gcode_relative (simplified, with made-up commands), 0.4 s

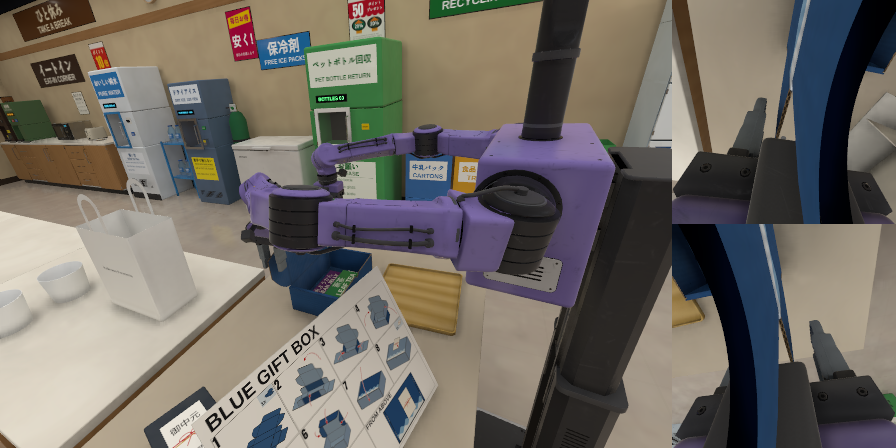R 637 -160 194, -1 0 -100, 100 8 -1, 58. L 609 181 194, -1 0 -100, -100 -8 1, 40. Base. Camera 59 687 637, 50 -75 -43, -85 -52 -9

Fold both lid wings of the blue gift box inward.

T1 G91 G1 X0.2 Y0.0 Z0.1 A0.0 B0.0 C0.0 S50.3
T2 G91 G1 X0.2 Y-0.3 Z-0.1 A0.0 B0.0 C0.0 S30.2
